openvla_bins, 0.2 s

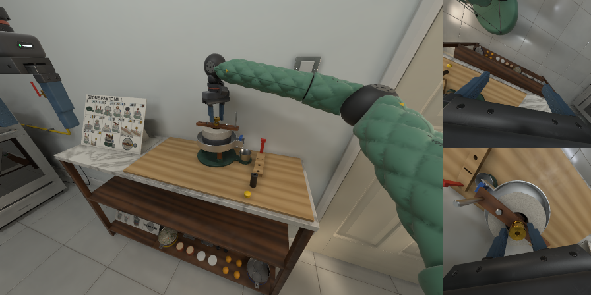R -23 -133 676, 0 86 50, -81 30 -50, 42. L -322 -49 258, 0 86 51, -100 -3 5, 110. Camera 445, 0 -86 -51

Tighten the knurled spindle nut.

128 128 128 127 127 128 5 128 128 128 128 128 128 255
